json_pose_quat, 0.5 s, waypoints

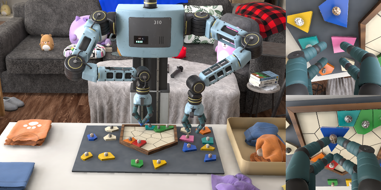R 263 -29 886, 7 -1 -100, 3 100 -1, 9, tips 19 -12 131, 19 13 131, -19 6 128, -19 -6 128. L 320 206 875, -7 1 -100, -25 -97 1, 24, tips 19 20 131, 19 -20 131, -19 -20 131, -19 20 131. Base. Camera 2037 27 1755, -92 -3 -39, -3 100 0
{"right": {"position": [0.263, -0.029, 0.886], "rotation": [0.033, 0.015, 0.999, -0.005], "gripper": 0.009, "thumb": [0.019, -0.012, 0.131], "index": [0.019, 0.013, 0.131], "middle": [-0.019, 0.006, 0.128], "ring": [-0.019, -0.006, 0.128]}, "left": {"position": [0.320, 0.206, 0.875], "rotation": [0.002, -0.992, 0.124, 0.036], "gripper": 0.024, "thumb": [0.019, 0.020, 0.131], "index": [0.019, -0.020, 0.131], "middle": [-0.019, -0.020, 0.131], "ring": [-0.019, 0.020, 0.131]}, "base": [0.000, 0.000, 0.000]}

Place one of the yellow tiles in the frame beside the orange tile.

{"right": {"position": [0.270, 0.102, 0.878], "rotation": [0.030, -0.233, 0.972, 0.011], "gripper": 0.000, "thumb": [0.019, -0.001, 0.127], "index": [0.019, -0.004, 0.124], "middle": [-0.019, -0.001, 0.124], "ring": [-0.019, 0.001, 0.125]}, "left": {"position": [0.366, 0.268, 0.873], "rotation": [0.004, -0.989, 0.146, 0.033], "thumb": [0.019, 0.021, 0.131]}, "base": [0.000, -0.001, 0.000]}
